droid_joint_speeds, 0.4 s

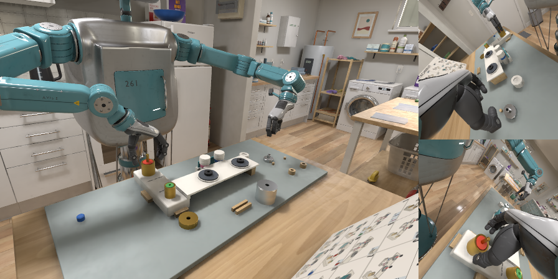R joints 74 57 -92 128 76 -44 -10, 335 -116 103, 0 3 -100, 18 98 3, 62, tips 15 8 125, 24 85 126, 6 85 125. L joints 72 55 -73 72 115 -70 -72, 512 317 122, 0 -2 -100, -18 98 -2, 23, tips 16 -20 107, 17 -73 107, 6 -44 74. Torso joints 372. Base. Camera 898 -439 436, -63 67 -39, 71 70 5

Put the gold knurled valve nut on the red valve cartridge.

[0.12, 0.03, 0.09, 0.05, 0.16, -0.11, 0.02, 0.35, 0.000, 0.000, 0.000, 0.000, 0.000, 0.000, 0.000, 0.000, 0.000, 0.00, 0.00, 0.00, 0.00, 0.00, 0.00, 0.00, 0.75, 0.000, 0.000, 0.000, 0.000, 0.000, 0.000, 0.000, 0.000, 0.000, 0.000, 0.000, 0.000, 0.000]
